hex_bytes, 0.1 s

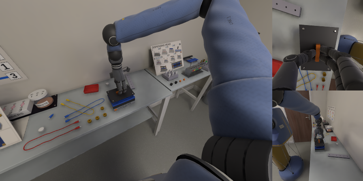R -113 466 529, 0 100 0, 50 0 -86, 9, tips 0 -16 176, 15 15 178, -15 15 178. Base. Camera 591, 0 66 75, 100 0 0

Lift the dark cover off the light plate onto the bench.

8067F07B0800800800FFF800800800800800800800800800800800800
